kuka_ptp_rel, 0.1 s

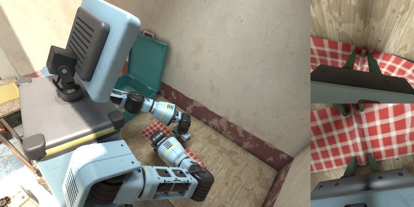R joints 69 25 -102 108 -139 75 -92, 364 -69 17, 27 2 -96, 9 -100 0, 34. L joints 73 -17 -94 26 79 -73 50, 495 -61 14, -5 0 -100, 8 -100 0, 34. Torso joints 517. Base. Camera -10 -488 924, 43 61 -66, 83 -56 2

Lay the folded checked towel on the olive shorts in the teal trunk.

R: PTP_REL {A1 -0.03, A2 -0.01, A3 -0.06, A4 0.10, A5 -0.18, A6 0.05, A7 0.13}
R: GRIP(33.5)
L: PTP_REL {A1 0.00, A2 0.03, A3 0.00, A4 0.05, A5 0.00, A6 0.00, A7 0.02}
L: GRIP(33.7)
